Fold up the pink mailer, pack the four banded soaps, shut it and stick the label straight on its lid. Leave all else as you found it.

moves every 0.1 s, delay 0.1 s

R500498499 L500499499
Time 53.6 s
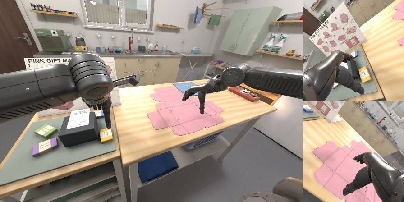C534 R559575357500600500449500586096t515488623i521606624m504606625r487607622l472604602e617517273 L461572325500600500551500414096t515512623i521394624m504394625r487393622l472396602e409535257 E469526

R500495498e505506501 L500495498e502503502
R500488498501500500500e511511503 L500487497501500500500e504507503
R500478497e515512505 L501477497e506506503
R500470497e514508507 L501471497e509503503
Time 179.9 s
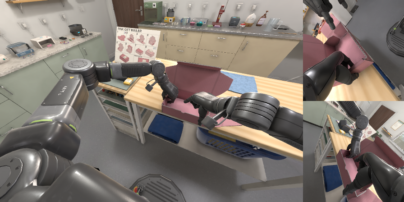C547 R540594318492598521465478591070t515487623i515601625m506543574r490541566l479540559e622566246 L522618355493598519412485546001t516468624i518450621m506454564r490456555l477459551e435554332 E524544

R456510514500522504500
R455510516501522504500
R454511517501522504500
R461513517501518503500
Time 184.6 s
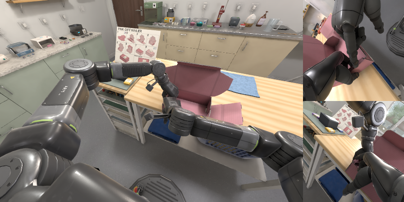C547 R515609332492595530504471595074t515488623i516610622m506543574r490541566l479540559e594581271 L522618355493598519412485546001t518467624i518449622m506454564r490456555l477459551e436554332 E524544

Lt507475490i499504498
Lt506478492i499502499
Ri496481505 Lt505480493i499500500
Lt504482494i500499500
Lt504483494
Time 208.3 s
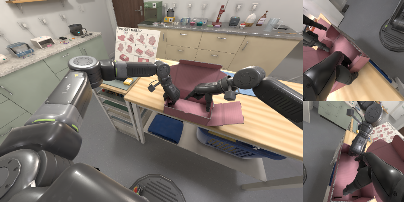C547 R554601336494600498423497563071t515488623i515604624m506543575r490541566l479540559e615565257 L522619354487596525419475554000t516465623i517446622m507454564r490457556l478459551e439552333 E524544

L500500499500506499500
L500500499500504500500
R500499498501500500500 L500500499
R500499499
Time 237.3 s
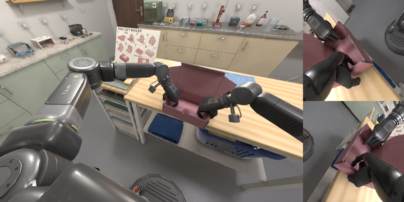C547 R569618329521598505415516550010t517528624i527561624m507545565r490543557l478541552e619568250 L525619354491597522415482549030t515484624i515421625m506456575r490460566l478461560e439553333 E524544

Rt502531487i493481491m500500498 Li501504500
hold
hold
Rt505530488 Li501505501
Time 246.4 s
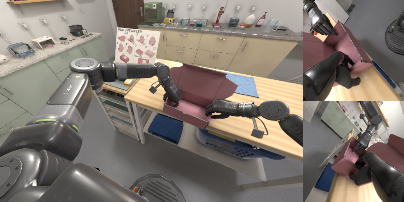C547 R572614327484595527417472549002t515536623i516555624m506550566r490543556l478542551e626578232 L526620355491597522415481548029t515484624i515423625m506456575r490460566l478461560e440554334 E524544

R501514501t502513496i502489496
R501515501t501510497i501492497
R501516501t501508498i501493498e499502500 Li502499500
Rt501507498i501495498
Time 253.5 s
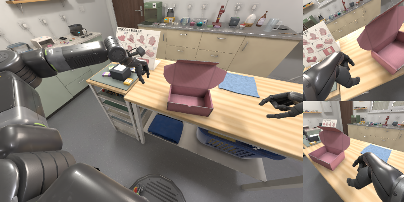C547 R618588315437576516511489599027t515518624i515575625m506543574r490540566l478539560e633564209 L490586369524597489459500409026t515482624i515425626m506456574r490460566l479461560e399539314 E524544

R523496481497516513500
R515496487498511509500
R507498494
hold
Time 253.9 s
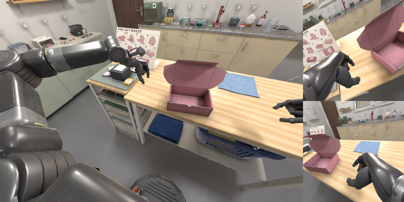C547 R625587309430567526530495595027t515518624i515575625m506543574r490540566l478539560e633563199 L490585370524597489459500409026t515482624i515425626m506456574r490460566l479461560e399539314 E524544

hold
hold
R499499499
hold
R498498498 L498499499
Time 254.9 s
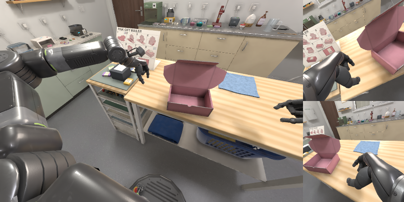C547 R625586309430567525530495595027t515518624i515575625m506543574r490540566l478539560e633562198 L489586369524597489459500409026t515482624i515425626m506456574r490460566l479461560e398539314 E524544

B511519501
B518532503
B524544504
B529551504
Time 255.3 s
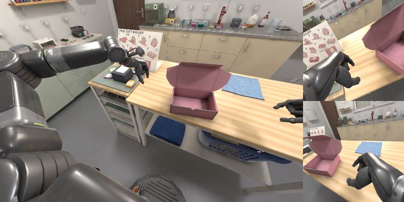C547 R624587310430567526530494595027t515518624i515575625m506543574r490540566l478539560e633562198 L489585370523597490459500409026t515482624i515425626m506456574r490460566l479461560e398539314 E524544

B530554504
B529552504
B526547503
B521538503
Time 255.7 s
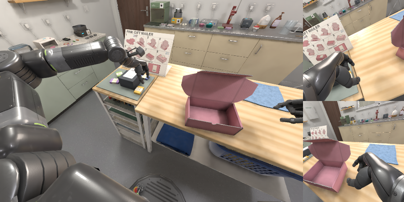C547 R625586309430567525530495595027t515518624i515575625m506543574r490540566l478539560e635562195 L490586369524597489459500409026t515482624i515425626m506456574r490460566l479461560e401539311 E524544

B514525502
B507512501
hold
hold
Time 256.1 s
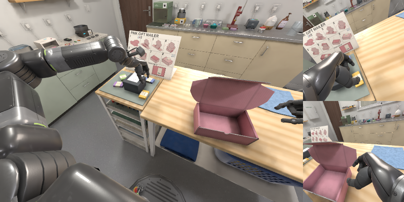C547 R626586308430567525530495595027t515518624i515575625m506543574r490540566l478539560e634562196 L490586369524596489459500409026t515482624i515425626m506456574r490460566l479461560e399539312 E524544

hold
hold
hold
hold
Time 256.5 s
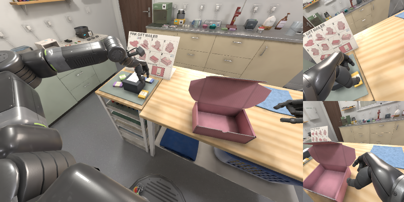C547 R625587309430567525530495595027t515518624i515575625m506543574r490540566l478539560e633562199 L489585370523597489459500409026t515482624i515425626m506456574r490460566l479461560e398539314 E524544

hold
hold
hold
Lt500503501i500496501m500500503
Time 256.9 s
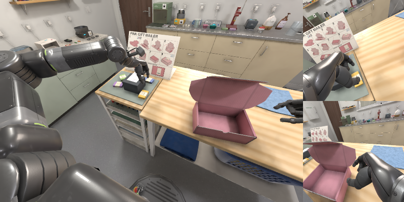C547 R625587309430567525530495595027t515518624i515575625m506543574r490540566l478539560e633562198 L489586369524597489459500409026t515482624i515425626m506456574r490460566l479461560e398539314 E524544

Lt500511501i502487501m499497519
Lt500522500i505477500m499477541
Lt500526498i508475498m498454545
Lt500521498i506483498m501441531
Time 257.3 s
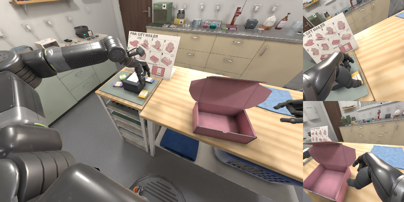C547 R625586309430567525530495595027t515518624i515575625m506543574r490540566l478539560e633562198 L489586369524597489459500409054t515496625i518407627m505447605r490460566l479461560e398539314 E524544

Li504491498m501461511
Lm502479501
Lm501492500
hold
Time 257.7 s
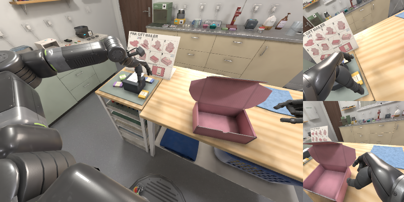C547 R625586309430567525530495595027t515518624i515575625m506543574r490540566l478539560e633562198 L489586369524597489459500409096t515512623i523394624m506397625r490460566l479461560e398539314 E524544

Rt500498501i500504501m500500503 Lm500498500
Rt500489502i502514502m499504520
Rt500479501i504520501m498525542
Rt500475498i506524498m499550545
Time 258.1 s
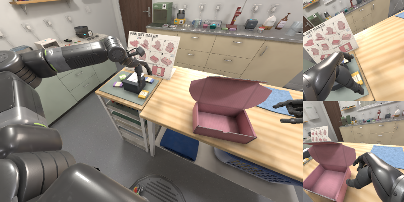C547 R625587309430567525530495595037t515511626i516584627m506544586r490540566l478539560e633562198 L489586369524597489459500409096t515513623i524394624m506394625r490460566l479461560e398539314 E524544

Rt500480497i506515498m501558530
Ri505510498m502534510
Ri503504499m502520501
hold
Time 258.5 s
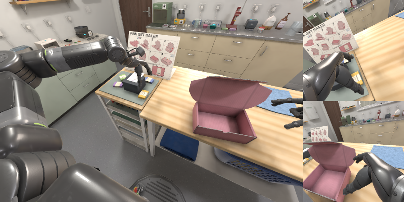C547 R625587309430567525530495595096t515488623i523604625m506599625r490540566l478539560e633562198 L489586369524597489459500409096t515513623i524394624m506394625r490460566l479461560e398539314 E524544

R500499499t500502501i500495501m500497500 L499500500500500501500t500498501i500502501m500502500
R510498494499498502500t500508502i500489501m500489500 L498503501503500506500t500496501
R523497488498497504500t500512502i500485501 L497507503506500512500t501486503i500507502m500507501r500500498l500500498
R532497484498496506500t500513501i500488500m500489500 L497509504508501516500t500497501i500502501m500503500r499500500l501500500
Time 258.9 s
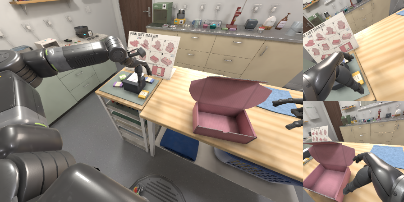C547 R627586308429566524528496596090t515491624i524597626m506596626r490540566l478539560e633562198 L489587370519598491459500409096t515510623i524396625m506395625r490460566l479461560e399539314 E524544

R533497483498496506500t500510500i500489500m500488500 L497510505508501518500m500501500r500500501l501500500
R523498488499497505500i500489500m500488500 L497510506508501518500t500505499r500500501l500500501
Rt500504498i500488500m500488500 L496510506509500518500
Rt500508500i500495500m500495500 L495511506509500518500
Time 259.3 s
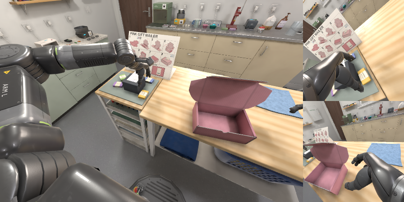C547 R637586303423561520524500597064t515504625i524582626m506583626r490540566l478539560e633564201 L487591373497600501458500409095t515508624i524397625m506398626r490460566l479461560e404537318 E524544

Rt500511500i500495500m500494500 L495511505509501518500e520492510
Rt500511500 L496511505508501518500e522490510
R499498499t500504500i500495500m500495499 L496510505508501517500
Ri500499500m500499500 L497507503506500512500
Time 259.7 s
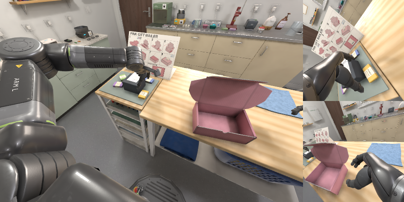C547 R638586303423561519524500597046t515515625i524576626m506576626r490540566l478539560e633564202 L485595375474596512457500410096t515509624i524397625m506398626r490460566l478461560e412534322 E524544

Rt500503500
Rt501511498i500496499m500496499r500500499l501500499
Rt500502500i500501500m500501500r500500501l501500500
Rt499500500m500501500
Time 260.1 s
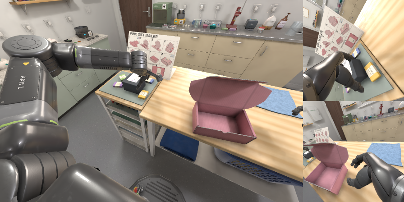C547 R638586303423561519524500597037t515521624i524573625m506573625r490540565l479539559e633564201 L484596376466593516457500410096t515509624i524397625m506398626r490460566l478461560e415533323 E524544

Rt499496500r500500501
Rt500499500
R499499501
hold
hold
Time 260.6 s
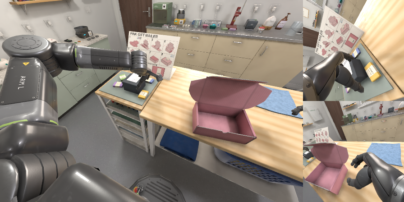C547 R638586303423561519524500597042t515518624i524575626m506575625r490540566l479539560e633564202 L484596376466593516457500410096t515509624i524397625m506398626r490460566l478461560e415533323 E524544

hold
L500518499498498496500
L500538499497496493500
L500552498496495492500
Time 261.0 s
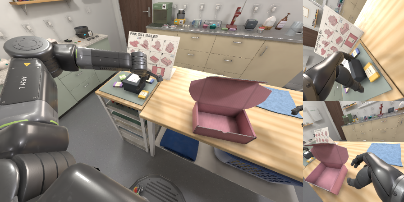C547 R638586303423561519524500597042t515518624i524575626m506575625r490540566l479539560e633564202 L484600376468594515458500409096t515509624i524397625m506398626r490460566l478461560e415534324 E524544

L500549499498497494500t500497500i500502500m500502500e502521505
L499540499t500495500i500504500m500504500e506516505
L499530498t500495500i500504500m500504500
L499516498i500504500m500504500
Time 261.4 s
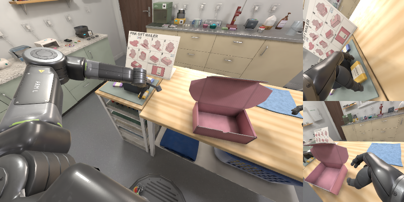C547 R638585303423561519524500597042t515518624i524575626m506575625r490540566l479539560e633564202 L485618375474596511461500408089t515505624i523401626m506400626r490460566l478461560e416542326 E524544

Lt500492501i500503501m500504500r500500499l500500499
Lt500484501i500508501m500507500r500500497l501500497
R499499500 Lt501474500i500514501m500512499
Lt502468498i500519501m500515499r500500497
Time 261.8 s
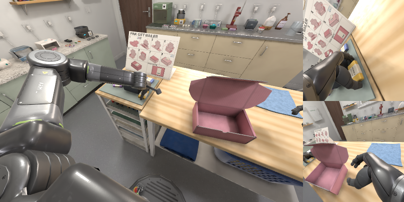C547 R638586303423561519524500597042t515518624i524575626m506575625r490540566l479539560e633564202 L485620376475596512461501408076t515495625i523403626m506406625r490460564l479461558e417544326 E524544

Lt502471496i500519500m500515498r500500497l501500497
Lt502471495i500519500m500518498
Lm500519498r500500497
Lr500500497l500500498
Ll500500498
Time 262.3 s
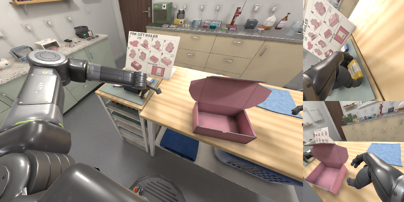C547 R638586303423561519524500597042t515518624i524575626m506575625r490540566l479539560e633564202 L485620376475596512461501408066t515489625i523408626m506408625r490460560l479461555e417544326 E524544

hold
Lr500499498l500499498
L498490498
L498468498
Re500500500 L501447497499499500500t501470494r500499499l500499499e494476493
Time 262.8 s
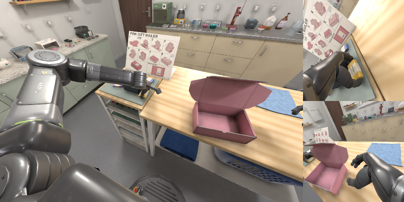C547 R638586303423561519524500597042t515518624i524575626m506575625r490540566l479539560e633564202 L485618375474596511461500408066t515490625i523409626m507409625r490460557l479460552e417543326 E524544

L506437492e496471493
L515446481e506474497
L527459470m499516498r499498499l500499500e517478502
L535477460t502473496i499514500m499515498e528484507
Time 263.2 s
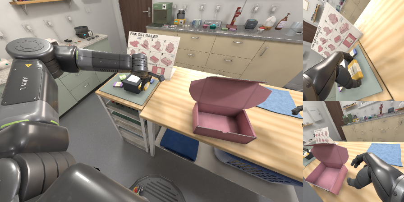C547 R638585303423561520524500597042t515518624i524575626m506575625r490540566l479539560e633564202 L489598371475596511462500407066t515491625i523409626m507410625r490459557l478459551e415535324 E524544

L540489456500499500500t501476497i499513500m499514498e535485509
L540496453500498500500t501478498i500511500m500512499
L541499453t501480498i500510500
L542499454t501481498m500511499
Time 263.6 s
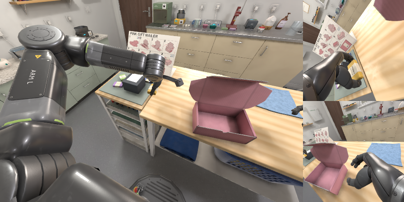C547 R638586303423561519524500597042t515518624i524575626m506575625r490540566l479539560e633564202 L504594355474596511464501407067t515491625i523410626m506410625r490457556l478458551e427529327 E524544

L543500455499499500500t501476497i499511500m499512498e555491505
L545500457499498500500t502474496i499512500m499513498
L548500461500498500500t502471495i499515499m499516497
L551501466m500516498
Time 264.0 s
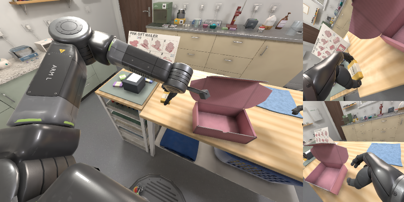C547 R637585303423561519524500597042t515518624i524575626m506575625r490540566l479539560e633564202 L521594338474596510465500406066t515491625i523410626m506410625r490457556l478458551e447525329 E524544

L553502471500499500500t501472496e562502492
L556503475t501475497i500512500m500513499e563503487
L557503479500499499500t501479498i500510500m500511499e561505483
L558503482500499499500t501483498i500508500m500509499e559512481
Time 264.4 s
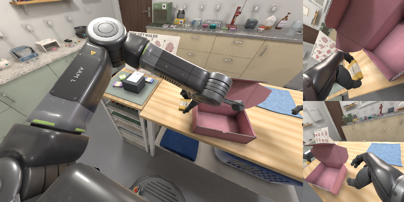C547 R637585303423561519524500597042t515518624i524575626m506575625r490540566l479539560e632564202 L538595329474596509467500406066t515492625i523411625m507411625r490457556l478458551e470526326 E524544

Re500499500 L559503485t501485499i500507500m499508499e555525482
L559503487500499499500t501487499i499506500e553537481
L560504487m499507500e552544477
L546503489500499499500t501483499i499507500m500508499e542533477
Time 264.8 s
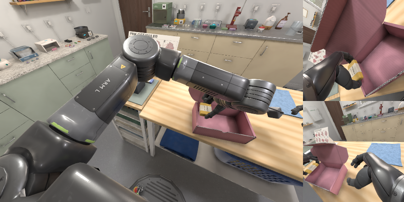C547 R637586303423561519524500597042t515518624i524575626m506575625r490540566l479539560e632564202 L564597322474596508468500405067t515493624i523410625m506411625r490457556l478458551e491534320 E524544

L526502493t500482499e525517484
Lt500481498i500508500m500509499
Lt500481499
hold
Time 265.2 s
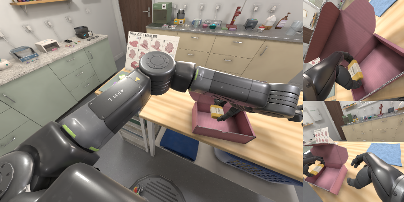C547 R637586303423561520524500597042t515518624i524575626m506575625r490540566l479539560e632563202 L574598320474596508469500405067t515492624i523410625m506410625r490457556l478458551e501542314 E524544

Lt500483499
hold
Lt501480498i500509500m500510499
L499498500t501479498
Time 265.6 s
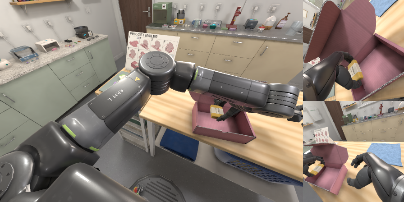C547 R637586303423561519524500597042t515518624i524575626m506575625r490540566l479539560e632563202 L574598320474596508469500405067t515492624i523410625m506410625r490457556l478458551e501542314 E524544

hold
Lt501480498
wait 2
L499519500t501481498e503521500
L499538500e503539501
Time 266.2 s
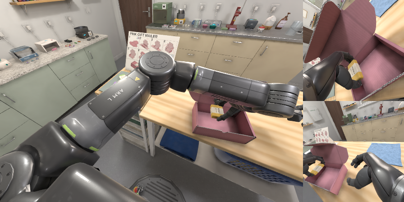C547 R637586303423561519524500597042t515518624i524575626m506575625r490540566l479539560e632563202 L574598321474596509469500405067t515492624i524410625m507410625r490457556l478458551e501542314 E524544

L498551500e503549500
L498546500t501482499e503544497
L498537499e501536496
L498528498t501487500i499506501m500507500e502526495
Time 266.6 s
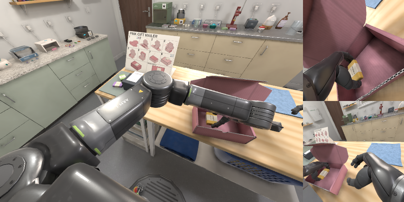C547 R637586303423561519524500597042t515518624i524575626m506575625r490540566l479539560e632563202 L574615321474596508469500405067t515492624i524410625m507411625r490457556l478458551e502557314 E524544

L499516499t500495500i500502500m500502500e502514496
Lt500501500i500499500m500499500e502505497
Li501498500m500499500
Lt500501500i501497500m500498500
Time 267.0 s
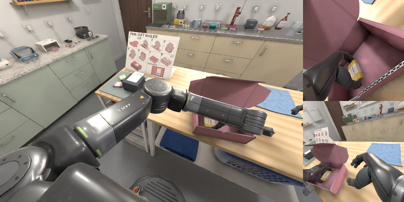C547 R637586303423561520524500597042t515518624i524575626m506575625r490540566l479539560e632563202 L574621321474596509469500405070t515494624i523410625m507410625r490457556l478458551e502564314 E524544

Lt500501500i500497500m500497500
L498500500500500501500t500507500i500493500m500494500r500501501l500501501
Lt500511500i501489500m500493500r500501502l500500503
Lt500508500m500496500r500502506l500501504
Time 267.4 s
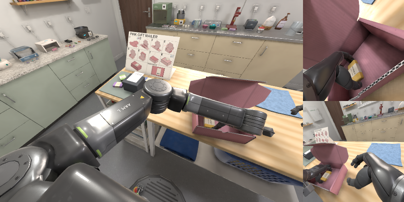C547 R637586303423561519524500597042t515518624i524575626m506575625r490540566l479539560e632564202 L574621321474596509469501405078t515499625i523406625m507405625r490458556l478458551e502564314 E524544

Lt500503500i501493499r500501504l501502506
Lm499500500r501503504
Li500499500r500502503l501501502
Li500503501r500501503l500500502
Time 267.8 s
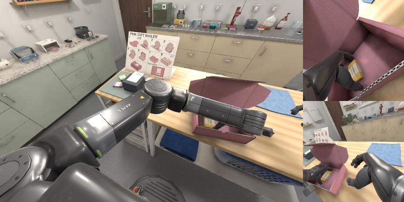C547 R637586303423561519524500597042t515518624i524575626m506575625r490540566l479539560e632563202 L574622321474596509469500405089t515504625i524397625m506402625r490460562l478461557e502564314 E524544

Li500504501
hold
Li500503500r500499501
L499486499i500503500r500499501
L499464499r500499501l501501501
L495444500r500500501
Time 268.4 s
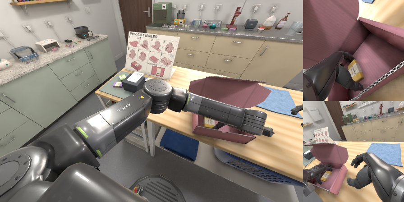C547 R637586303423561519524500597042t515518624i524575626m506575625r490540566l479539560e632563202 L574621321473596509469500405087t515504625i524401625m506402625r490460565l478460559e502564314 E524544

L488437502i500501500r500500501e491465510
L475446505500501500500t500495500i500506500m500506500e481458516
L459461509500502501500t500490500i500511500m500511500e468459522
L446476512500502501500t500489500i500512500m500512500e456463525
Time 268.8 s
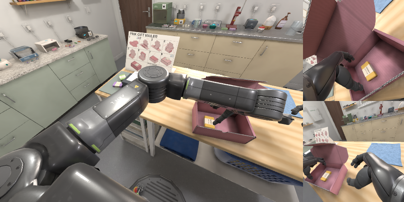C547 R637586303423561519524500597042t515518624i524575626m506575625r490540566l479539560e632563202 L570600321474596509468500405084t515503625i524404625m506403625r490460566l479461560e498552318 E524544

L439489513500502502500t500491500i500505500m500505500e449474525
L437496515500502502500t500497500i500503500m500504500e445483523
L437500518500502502500t500501500m500501500e443490520
L439500524500502502500t500495500i500505500m500505500r500500499l500500499e441485515
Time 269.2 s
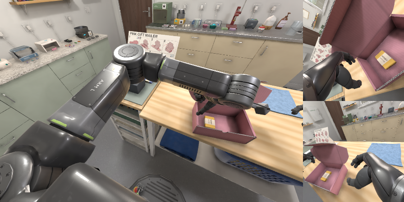C547 R637585303423561519524500597042t515518624i524575626m506575625r490540566l479539560e632563202 L549593326473596511465501406063t515492625i524414625m506414625r490460566l479461560e480540327 E524544

L443501530500502502500t500499500i500501500m500501500r500499500e443486510
L449501537501503502500t500495500i500503500m500503500e443492507
L456501544t500501500i500498500m500499500r500500501e448499504
L463500551501503502500e452503502
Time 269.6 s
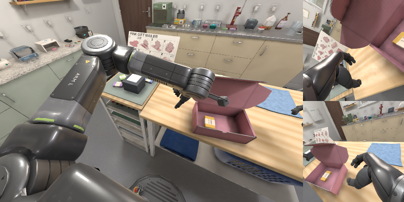C547 R637586303423561519524500597042t515518624i524575626m506575625r490540566l479539560e633564202 L530594335471595512463500407058t515490625i524417625m506417625r490460566l479461559e457536332 E524544

L469501556e461511501
L473502558500502502500l500500501e469512500
L476501559501502501500
L477500560501503501500
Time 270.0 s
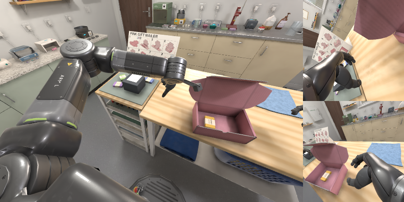C547 R637586303423561519524500597042t515518624i524575626m506575625r490540566l479539560e633563202 L516595357470594513459500409059t515490625i524416625m506416625r490460566l479461559e442539332 E524544

L477502559501503501500
L477501560501502501500
L477501560501502501500
L477501560501502501500e498505500
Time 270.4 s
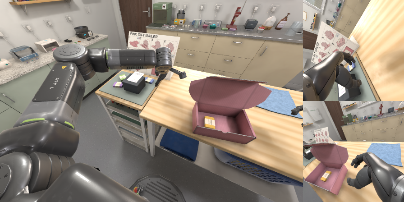C547 R638586303423561519524500597042t515518624i524575626m506575625r490540566l479539560e633564202 L508596380468594515456499410060t515491625i524416625m506416625r490460567l478461560e436542332 E524544

L477501559502503500500e504504502
L478501559502503500500e508505502
L478500559502503501500e515507503
L482500547
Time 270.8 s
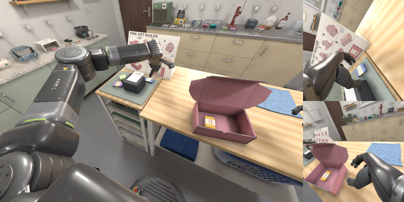C547 R638586303423561519524500597042t515518624i524575626m506575625r490540566l479539560e633563201 L500596402467593516454499411060t515491625i524416625m506416625r490460567l478461560e436544332 E524544

L490500526
L497500508
hold
hold
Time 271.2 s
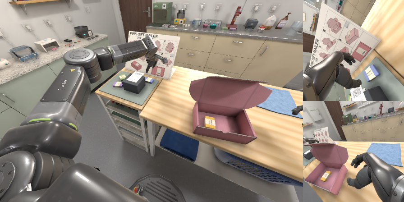C547 R638586303423561519524500597042t515518624i524575626m506575625r490540566l479539560e633563201 L495597415467593518452500412060t515491625i524416625m506416625r490460567l478461560e440546332 E524544

L499499499
hold
L498510499498500497500t500502500i500498500m500498500
L497529498496501493500
L495546497495501491500
